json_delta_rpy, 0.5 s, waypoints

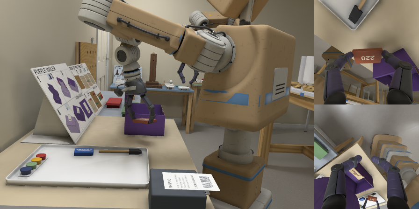R 370 -235 211, 0 0 -100, -100 -5 0, 23, tips 0 -20 146, 0 19 146. L 283 222 106, -15 -22 -96, 99 -7 -13, 69, tips 0 45 146, 0 -41 146. Base. Camera -312 954 346, 58 -79 -19, -80 -60 6

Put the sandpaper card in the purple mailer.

{"right": {"position": {"x": -0.1, "y": -0.5, "z": -0.4}, "rotation": {"roll": 0.1, "pitch": 0.1, "yaw": 0.0}, "thumb": {"thumb_x": 0.0, "thumb_y": 0.0, "thumb_z": 0.1}, "index": {"index_x": 0.0, "index_y": 0.4, "index_z": 0.1}}, "left": {"position": {"x": 62.7, "y": -129.2, "z": 23.0}, "rotation": {"roll": 1.2, "pitch": 0.1, "yaw": 24.9}, "grip": 0.43, "thumb": {"thumb_x": 0.0, "thumb_y": -16.8, "thumb_z": -1.9}, "index": {"index_x": 0.0, "index_y": 25.7, "index_z": -4.9}}, "base": {"forward": 0.2, "left": -0.1, "turn_left": 0.0}}
